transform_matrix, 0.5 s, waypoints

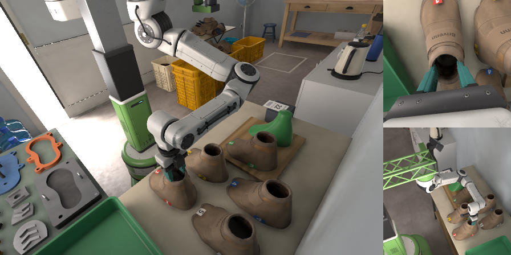R 611 -220 143, 0 2 -100, 1 100 2, 47. Base. Camera 987 -451 701, -58 51 -63, 71 70 -9
matrix: -1.000 0.010 0.000 0.611 0.010 1.000 0.015 -0.220 0.000 0.015 -1.000 0.143; gripper: 0.047
base: 0.000 0.000 0.000

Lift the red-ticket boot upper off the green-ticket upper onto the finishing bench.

matrix: -1.000 0.012 -0.003 0.611 0.012 1.000 0.014 -0.220 0.003 0.014 -1.000 0.138; gripper: 0.037
